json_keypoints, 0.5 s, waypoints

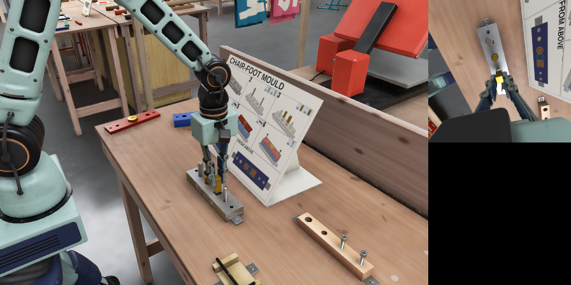R 433 -88 964, 0 0 -100, 100 0 0, 17. Base. Camera 83 -696 1506, 42 74 -53, 86 -52 -4
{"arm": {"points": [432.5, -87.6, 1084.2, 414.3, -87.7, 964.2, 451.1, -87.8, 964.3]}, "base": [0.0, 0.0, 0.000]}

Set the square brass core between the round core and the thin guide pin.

{"arm": {"points": [433.1, -87.6, 1078.2, 422.4, -87.7, 958.3, 443.1, -87.8, 958.2]}, "base": [-0.1, -0.2, 0.000]}
